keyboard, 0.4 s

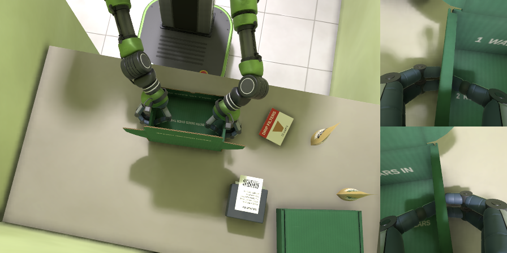R -140 1357 259, -16 76 -63, -98 -3 21, 5, tips 0 -13 128, 12 9 130, -12 9 129. L 109 1366 220, -6 81 -58, -99 1 11, 4, tips 0 10 127, 12 -10 130, -12 -11 130. Base. Camera 1383, 0 98 18, 100 0 0

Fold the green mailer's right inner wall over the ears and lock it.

R> f17 x5 thumb 0 -1 2 index 0 1 1 middle 0 2 1 L> r1 w1 x4
